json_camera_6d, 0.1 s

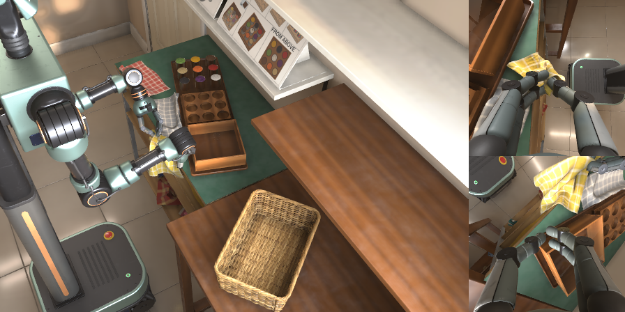R -194 3 1817, -12 23 97, 13 -96 24, 2, tips 0 -10 146, 12 7 147, -12 10 147. L -311 -91 1934, 31 88 35, -86 42 -28, 0, tips 0 7 146, 12 -5 147, -12 0 144. Base. Camera 1484, 3 -65 -76
{"right": {"position": [-0.194, 0.003, 1.817], "rotation": [-0.984, -0.158, -0.080, 0.135, -0.961, 0.240], "gripper": 0.002, "thumb": [0.000, -0.010, 0.146], "index": [0.012, 0.007, 0.147], "middle": [-0.012, 0.010, 0.147]}, "left": {"position": [-0.311, -0.091, 1.934], "rotation": [0.395, 0.209, -0.895, -0.864, 0.417, -0.283], "gripper": 0.000, "thumb": [0.000, 0.007, 0.146], "index": [0.012, -0.005, 0.147], "middle": [-0.012, 0.000, 0.144]}, "base": [0.000, 0.000, 0.000]}

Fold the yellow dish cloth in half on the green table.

{"right": {"position": [-0.199, 0.000, 1.831], "rotation": [-0.996, -0.041, -0.085, 0.025, -0.984, 0.175], "gripper": 0.000, "thumb": [0.000, -0.007, 0.146], "index": [0.012, 0.005, 0.147], "middle": [-0.012, 0.006, 0.147]}, "left": {"position": [-0.315, -0.083, 1.938], "rotation": [0.400, 0.211, -0.892, -0.864, 0.412, -0.290], "gripper": 0.000, "thumb": [0.000, -0.026, 0.124], "index": [0.012, 0.021, 0.131], "middle": [-0.012, 0.020, 0.133]}, "base": [0.000, 0.000, 0.000]}
